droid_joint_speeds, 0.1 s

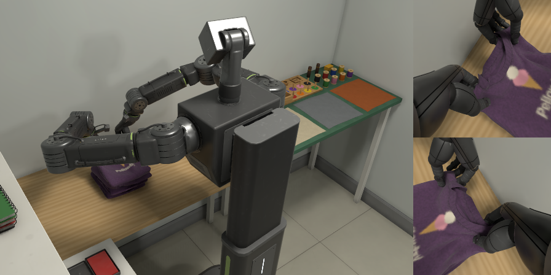R joints 87 4 -108 76 81 -54 58, 507 101 126, -36 1 -93, 86 38 -33, 1, tips 14 35 103, 18 49 106, 3 49 106, -11 42 102, -24 44 91. L joints 77 54 -94 96 84 -56 14, 507 221 121, -35 4 -94, -81 50 32, 1, tips 14 -36 103, 17 -49 105, 3 -49 105, -11 -43 103, -24 -45 92. Torso joints 761. Base. Camera -729 779 1181, 60 -54 -59, -65 -76 3

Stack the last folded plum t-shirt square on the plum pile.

[-0.18, -0.06, 0.04, -0.30, 0.13, 0.05, -0.29, 1.00, 0.000, 0.000, 0.000, 0.000, 0.000, 0.000, 0.000, 0.000, 0.000, 0.000, 0.000, 0.000, 0.000, 0.000, 0.000, -0.09, -0.12, 0.01, -0.23, 0.12, 0.01, -0.16, 1.00, 0.000, 0.000, 0.000, 0.000, 0.000, 0.000, 0.000, 0.000, 0.000, 0.000, 0.000, 0.000, 0.000, 0.000, 0.000, 0.000, 0.000, 0.000, 0.00]
